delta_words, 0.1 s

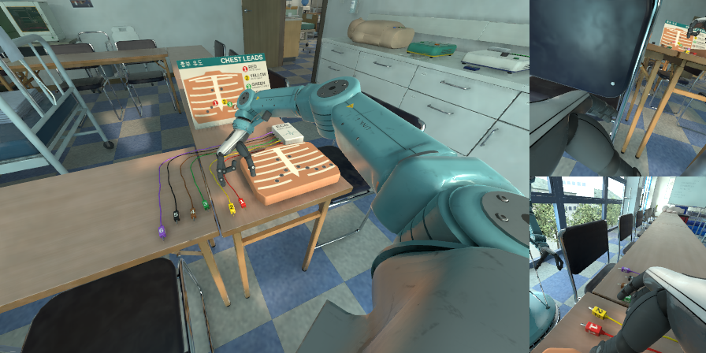R -79 388 427, 25 83 -50, -90 0 -44, 53, tips 15 0 124, 16 93 125, 6 44 74. L -118 618 -131, 51 56 65, 78 1 -62, 96, tips 15 12 123, 21 -106 124, 4 -106 125. Base. Head -48 42. Camera 1187, 0 67 74, 100 0 0

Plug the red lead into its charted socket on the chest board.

R right 9 down 13 near 9 tipaway 0 close 16t500512500i500487500m500500501 L right 0 B500500500
